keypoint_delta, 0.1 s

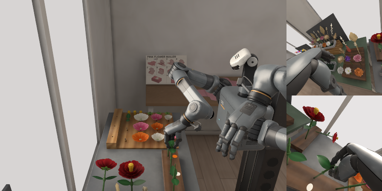R 131 692 921, 0 100 0, -99 0 11, 0, tips 17 34 124, 24 58 125, 6 45 63, -14 43 56. L 274 438 599, -1 100 0, 80 1 60, 96, tips 17 13 122, 29 -106 123, 6 -107 125, -18 -107 121. Base. Camera 910, 0 42 91, 100 1 0

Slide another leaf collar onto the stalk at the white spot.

R499503500497499501506500500t503510497i499490497m500500500r500500500 L499500500 B500500500
